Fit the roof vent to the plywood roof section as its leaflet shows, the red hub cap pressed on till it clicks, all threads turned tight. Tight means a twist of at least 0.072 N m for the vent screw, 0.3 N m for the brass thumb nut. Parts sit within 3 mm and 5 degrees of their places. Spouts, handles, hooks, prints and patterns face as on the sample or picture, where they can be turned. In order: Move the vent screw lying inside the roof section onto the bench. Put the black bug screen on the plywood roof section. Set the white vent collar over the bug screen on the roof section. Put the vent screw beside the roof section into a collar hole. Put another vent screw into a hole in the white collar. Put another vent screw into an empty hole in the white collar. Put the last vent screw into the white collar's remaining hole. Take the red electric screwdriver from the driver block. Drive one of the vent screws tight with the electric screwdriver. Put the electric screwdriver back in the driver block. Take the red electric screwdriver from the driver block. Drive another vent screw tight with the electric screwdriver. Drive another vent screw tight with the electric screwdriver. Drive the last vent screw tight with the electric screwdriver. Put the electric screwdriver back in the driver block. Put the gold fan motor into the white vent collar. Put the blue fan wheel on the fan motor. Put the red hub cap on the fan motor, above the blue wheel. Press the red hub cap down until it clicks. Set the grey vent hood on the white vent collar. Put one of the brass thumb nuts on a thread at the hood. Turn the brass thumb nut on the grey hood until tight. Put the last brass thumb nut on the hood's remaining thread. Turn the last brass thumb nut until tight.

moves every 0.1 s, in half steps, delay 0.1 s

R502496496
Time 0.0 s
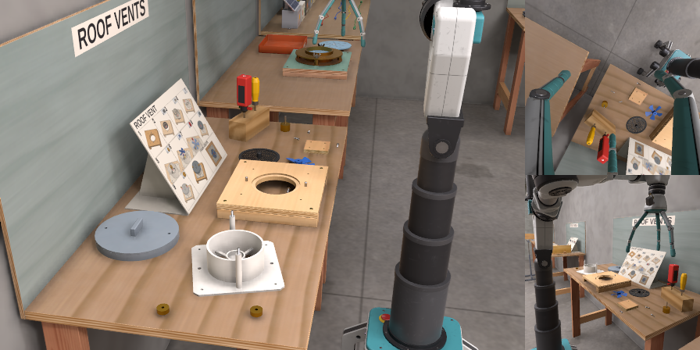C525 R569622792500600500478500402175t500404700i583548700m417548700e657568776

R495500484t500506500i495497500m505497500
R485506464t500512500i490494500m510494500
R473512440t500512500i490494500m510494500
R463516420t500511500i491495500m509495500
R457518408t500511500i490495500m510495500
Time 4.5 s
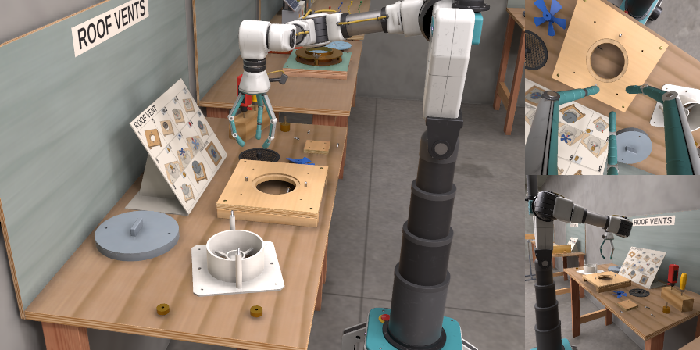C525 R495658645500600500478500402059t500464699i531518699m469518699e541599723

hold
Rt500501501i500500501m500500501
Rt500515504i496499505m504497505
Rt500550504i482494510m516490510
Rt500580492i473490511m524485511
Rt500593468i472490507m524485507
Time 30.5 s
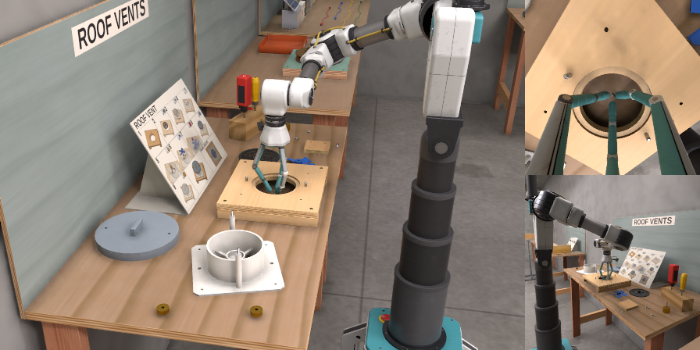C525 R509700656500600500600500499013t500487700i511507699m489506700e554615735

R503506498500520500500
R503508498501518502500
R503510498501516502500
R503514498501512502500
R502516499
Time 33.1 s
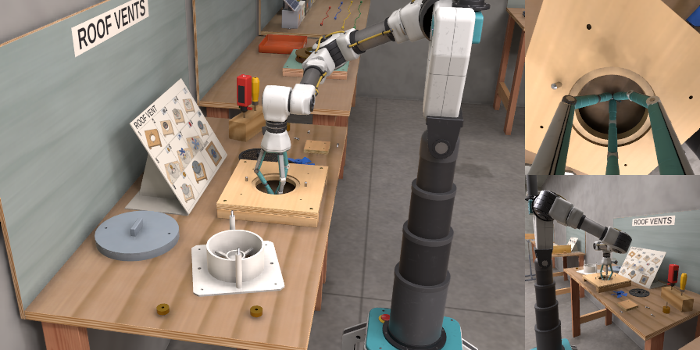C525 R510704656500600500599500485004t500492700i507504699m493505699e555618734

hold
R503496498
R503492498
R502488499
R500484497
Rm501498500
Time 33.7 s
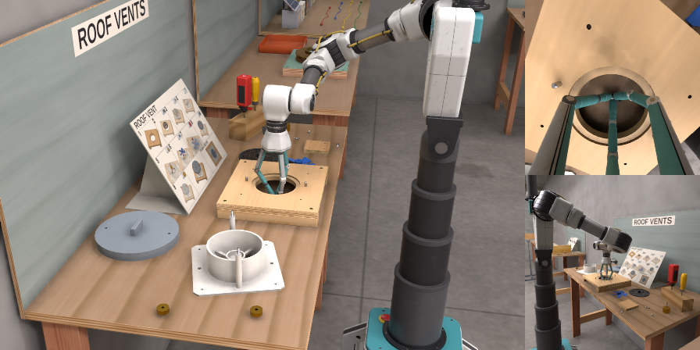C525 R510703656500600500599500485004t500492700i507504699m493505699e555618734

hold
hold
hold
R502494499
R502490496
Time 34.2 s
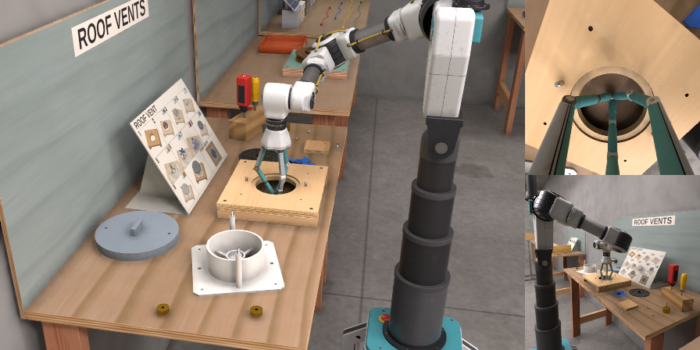C525 R510702656500600500599500485004t500492700i507504699m493504700e555617734

R502486496
R502486496
R502486496
R502486496
hold
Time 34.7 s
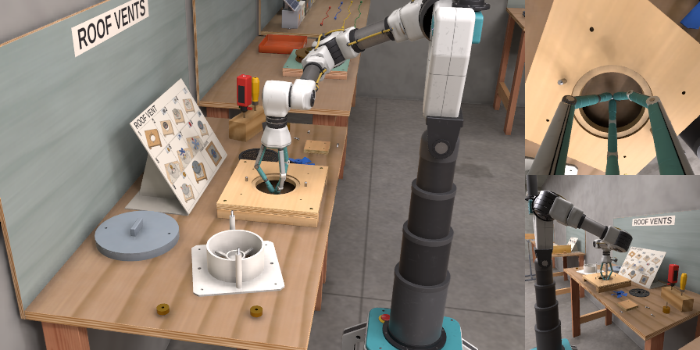C525 R510701655500600500599500485004t500492700i507504699m493504700e555617734

hold
hold
hold
R500482497
R501464494
R502444493
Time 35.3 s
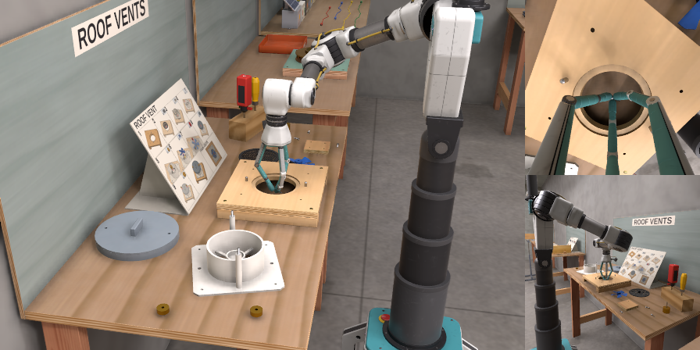C525 R510698655499600500599501485004t500492700i507504699m493504700e554615735

R500436490
R492438479500506500500
R480448463500512497500
R461464437500520497500
R444478417502528499500
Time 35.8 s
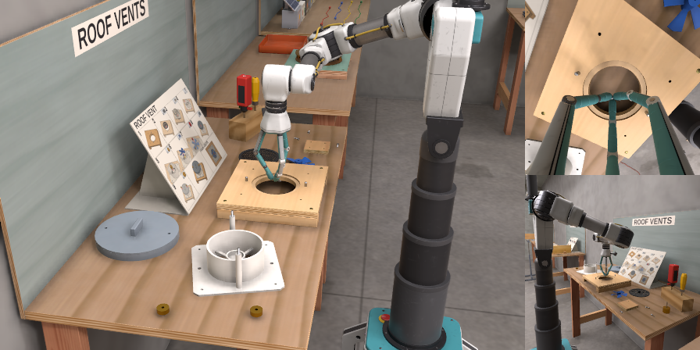C525 R508687652500600500598500481004t500492700i507504699m493504700e549611731

R433490400500532500500
R429494394501536502500
R427496392501538502500
R427496392500538503500
R427496392500538503500
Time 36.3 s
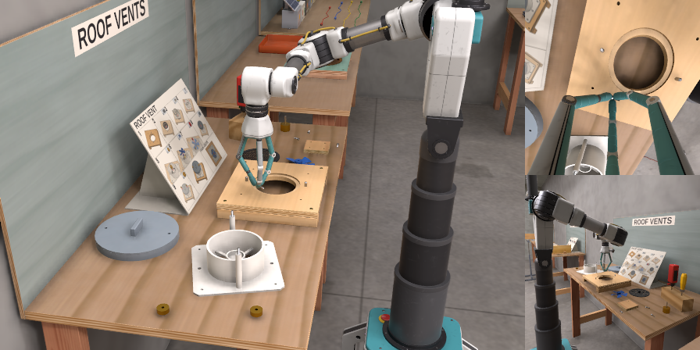C525 R495686634501600501592500461004t500492700i507504699m493504700e541612713

R427496395500536503500
R429498398498536501500
R434506404498534501500
R449524421500528503500
R463544443500520503500t500502499i498499499m502499499
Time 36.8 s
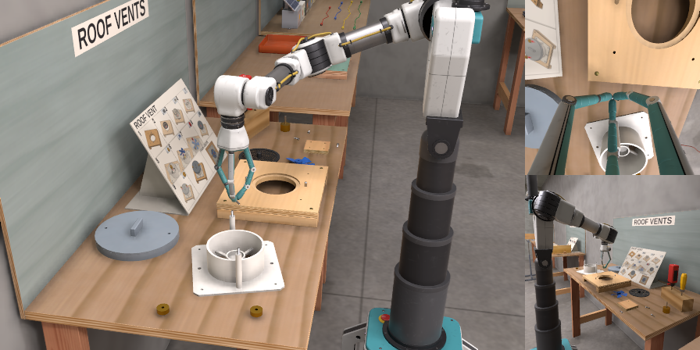C525 R481686613501600500579499439002t500493699i506503699m493504699e536610686

R479562465m502499499
R491558484t500504500i497498500m504498500
R498538494i497498501
hold
Rt500503499i496498498m504498498
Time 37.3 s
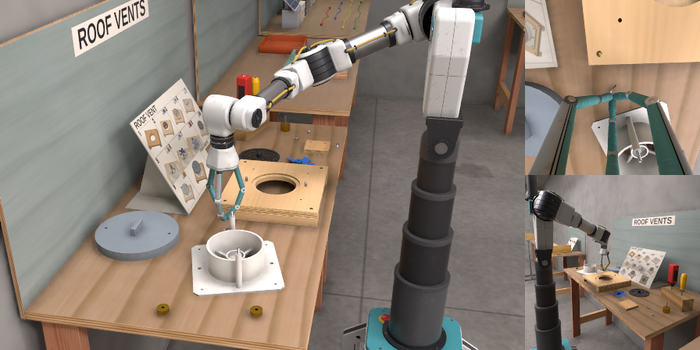C525 R475696606500600500574500432000t500494700i506503700m494503700e538613673

R503500500t500504499m505497498
R502498499
hold
hold
hold
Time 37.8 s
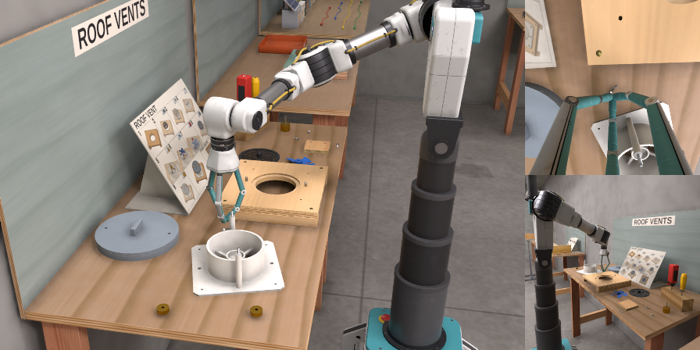C525 R475696606500600500574500432000t500495700i505503700m495503700e538613673

R503476500t500503499
R504456505t500498499i500500499m500500499
R507438527500506500500t500491500i507504500m493504500
R513434558500512500500t500487500i511506500m489506500
R520444597500518500500
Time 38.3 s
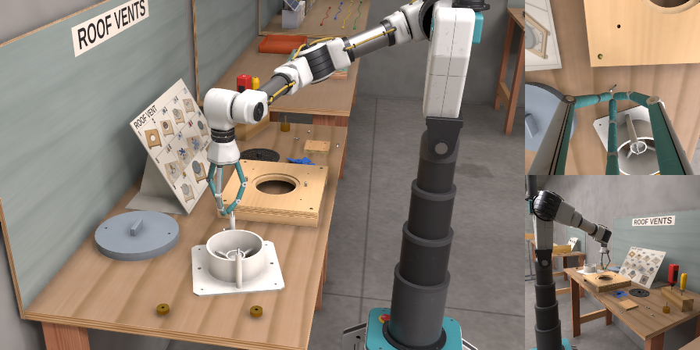C525 R476690608500600500573500431009t500489700i509506699m491505700e537611676

R526458630500524500500
R529472650502526499500
R531476656500528497500e528506649
R531480656500528497500
R532482658500530500500
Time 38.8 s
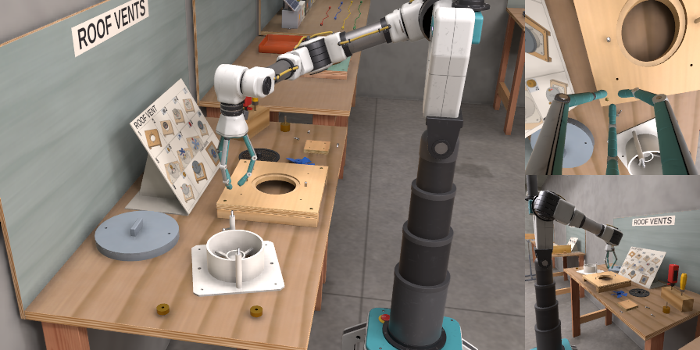C525 R481682638500600500559500419025t500481700i516510699m484509700e541613709

R531488656500530500500
R531492656502530499500
R531498656502530499500
R531502656502530499500
R531508656502530499500
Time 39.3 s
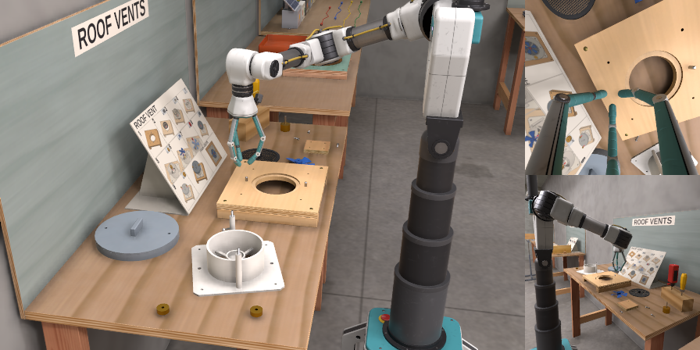C525 R487681670499600500540500408025t500481700i517510699m484509700e553614735

R531514656502528499500
R530520655502528499500e581490592
R530522655500528500500
R531526653500528500500
R530526652500528500500
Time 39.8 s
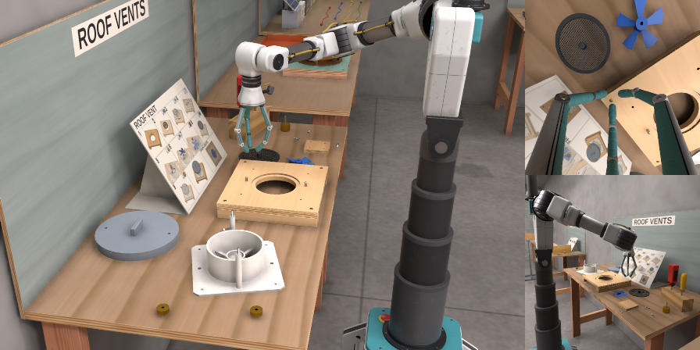C525 R493686702500600500521500402025t500481700i517510699m484509700e570612753

R528524639502526499500
R525522621502524499500
R519516593502518499500
R514512566500514500500
R507506537
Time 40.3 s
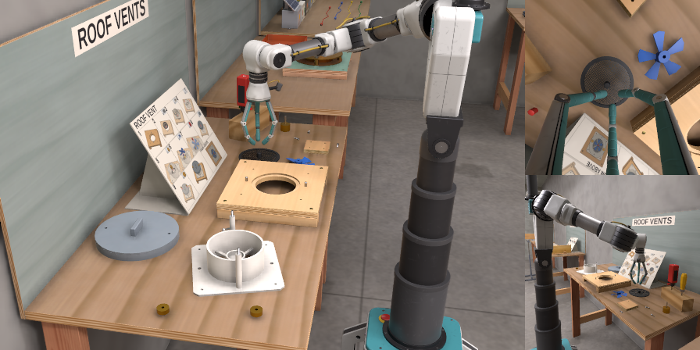C525 R497690726500600500506500400025t500481700i517510699m484509700e581611762

hold
R502498503
hold
hold
R502514496
R501534494503500500500
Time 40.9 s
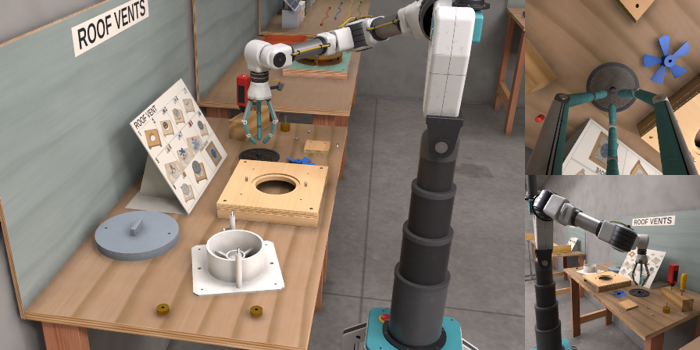C525 R498691728500600499504499400025t500481700i517510699m484509700e583611763

R500552493
R499558496
R500550497
R502538499
R502522496
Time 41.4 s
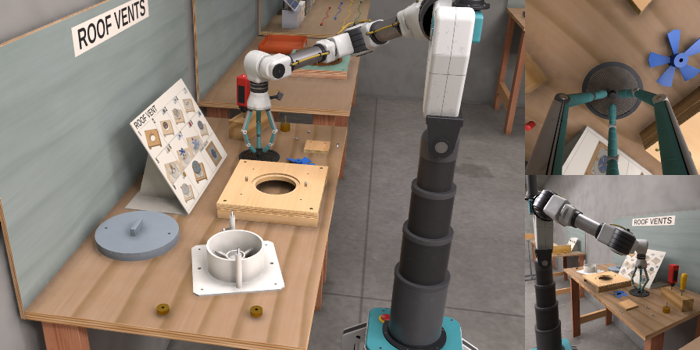C525 R497700728500600501504501400025t500481700i517510699m484509700e582615761

R502510496
hold
hold
hold
Rt500504500i498499500m503498500
Rt500506500i496497500m505497500
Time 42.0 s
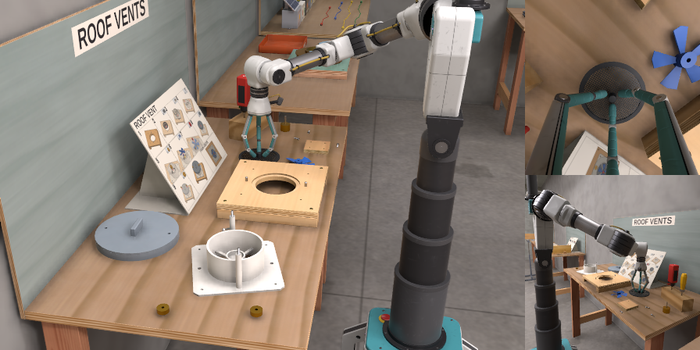C525 R497703728500600501504501400025t500481700i517510699m484509700e582616760

Rt500506500m505497500
Rt500506500i496498500m505497500
Rt500506500i496498500m505497500
Rt500502499i498499499m503499499
Rt500507496i491494496m510494495
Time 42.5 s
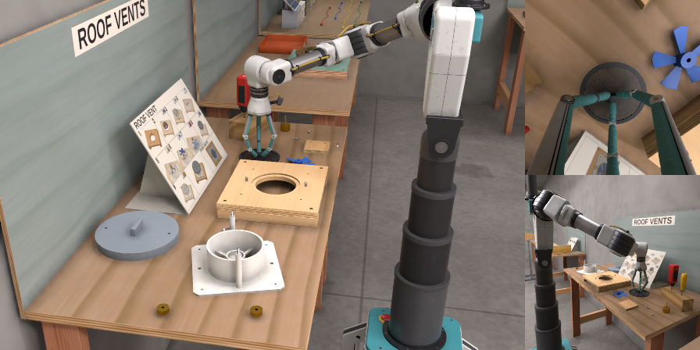C525 R497703728500600501504501400013t500489700i513507700m489506701e582616760

Rt500513494i483490492m518489491
Rt500517494i478488491m522487490
Rt500516494m521488490
hold
Ri479488491
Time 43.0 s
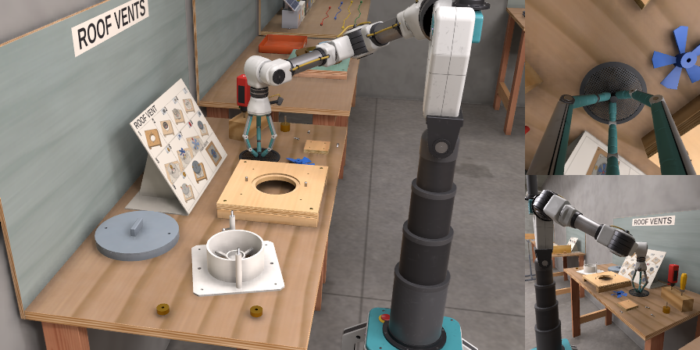C525 R497703728500600501504501400010t500490699i512507699m491506699e582616760

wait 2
R502478499
R502454496500498500500
R503420483500494500500e495468514
R507398462500488500500e490460513
R514402425500476500500
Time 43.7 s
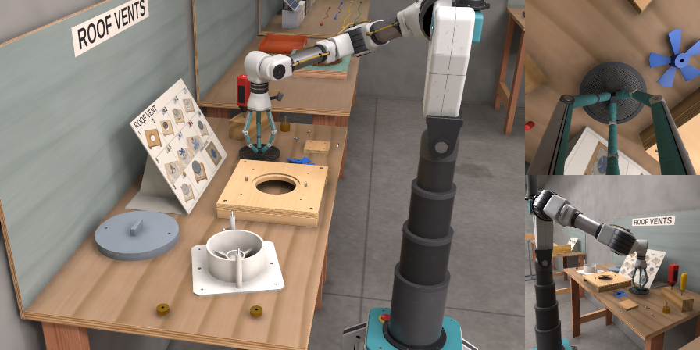C525 R498696727500600500506500400010t500490699i512507699m491506699e582612762

R521418387500464500500
R526436361500456497500
R529448347500452497500
R528460343499450498500
R531472340500448500500
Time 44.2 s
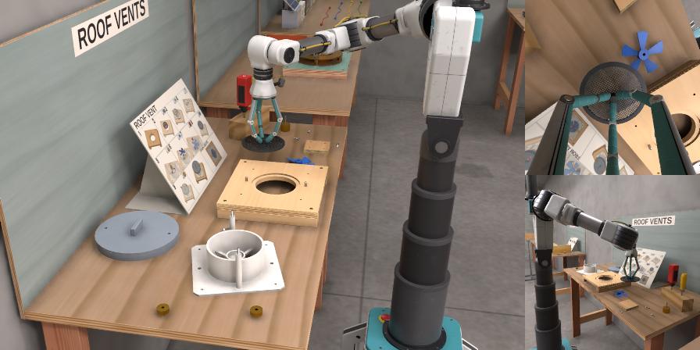C525 R501681703500600501532501405010t500490699i512507699m491506699e573611757

R530486339500448500500
R530500339500448500500
R529512341499448498500e435518426
R530520349499450498500
R525526369497458500500
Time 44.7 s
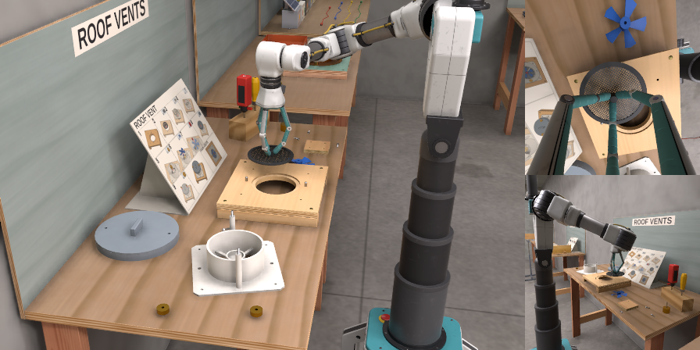C525 R507680671500600501563500423010t500490699i512507699m491506699e560614742

R521530395498466501500
R514534432498478501500
R508536464
R504528485
hold
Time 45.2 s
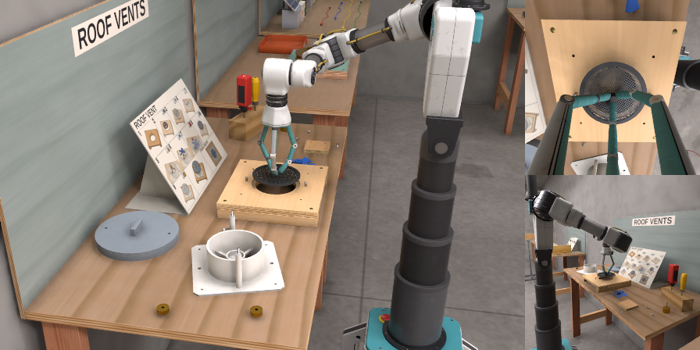C525 R510686655500600500577500436010t500490699i512507699m491506699e555618734

hold
hold
Rt500514495i478488490
hold
hold
R502500499
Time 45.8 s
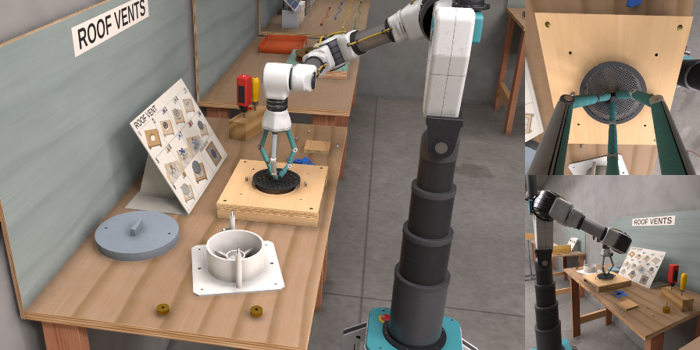C525 R510688654500600500577500436010t500490699i511507699m491506699e556619734

R502504499503500500500
R502508499
R500512497
R500514497
R500514497
R502514499
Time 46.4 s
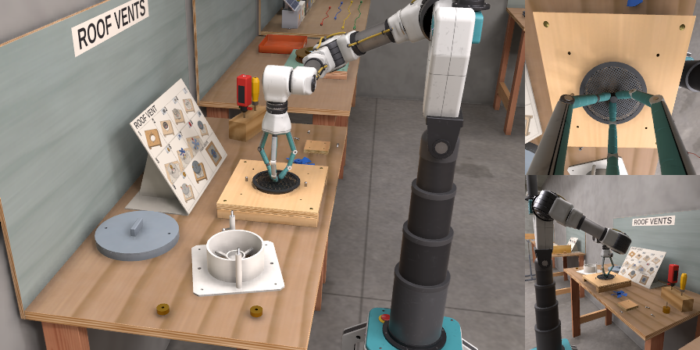C525 R510690654500600501577501436010t500490699i511507699m491506699e556620733

R502512499
R500512497
hold
R502498499
hold
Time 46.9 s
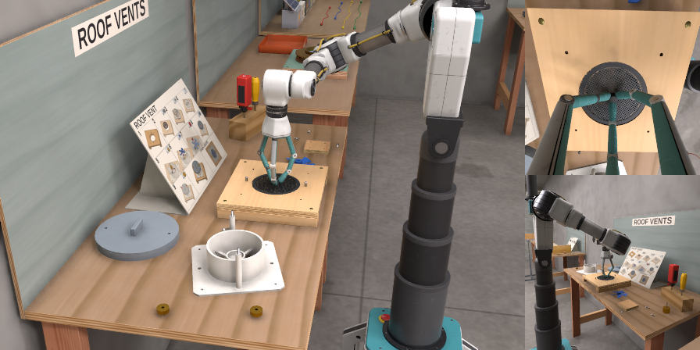C525 R510693654500600501577501436010t500490699i511506699m491506699e556621733

R502494499
hold
hold
hold
Rt500512496i482490492m518490492
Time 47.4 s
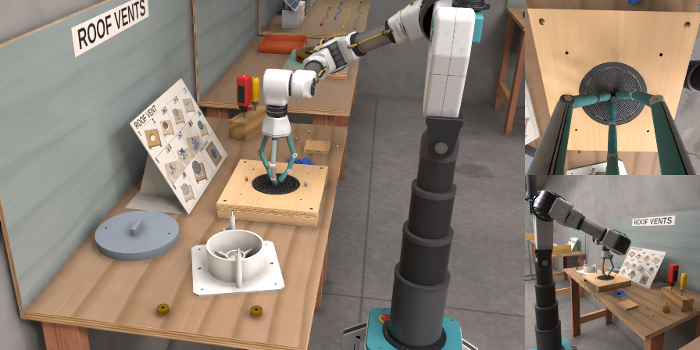C525 R510692654500600501577501436010t500490699i511506699m490506699e556621733

Rt500505498i492496497m508496497
Rt500499500i501500500m499500500
Rt500499500i501500500m499500500
Rt500499500i501501500m499501500
Rt500498500i502501500m499501500
Rt500497500i502501500m498501500
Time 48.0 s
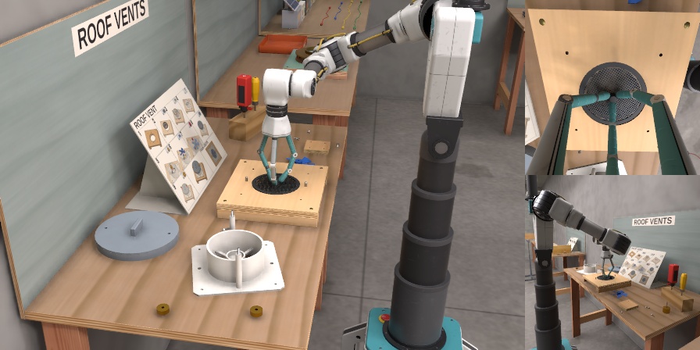C525 R510692654500600501577501436015t500488699i513508699m488507700e556621733

hold
Rt500498500i499500500m498501500
R502498496t500498500i499500500
Ri500500501m499501500
Ri501500500
Ri501500500
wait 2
R502480499
R502462499
